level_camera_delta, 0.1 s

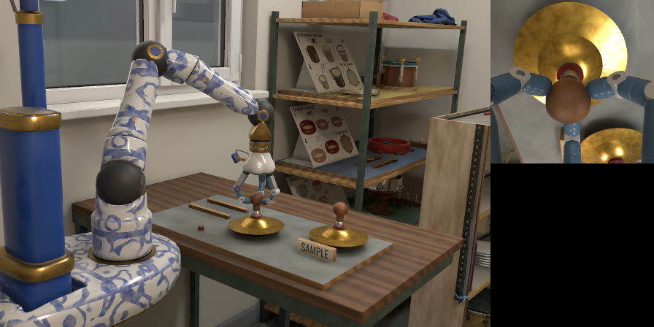R 50 465 1501, 0 100 0, 95 0 31, 35, tips 0 -30 133, 21 12 132, -20 12 132. Base. Camera 1433, 1 23 97, 100 -3 0

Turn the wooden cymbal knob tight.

R500499498500556500485t500505498i492496496m508495496
